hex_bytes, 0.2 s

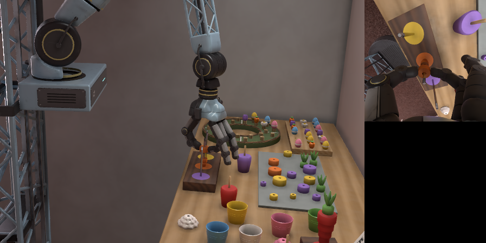R 92 549 1495, -1 100 0, 85 0 -52, 25, tips 0 -27 158, 30 95 176, 0 20 160, -30 97 176. Base. Camera 636, 1 29 96, 100 -3 0

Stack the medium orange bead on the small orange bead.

8028018A2800800800EFA800800800800800800800800800800800800800800800
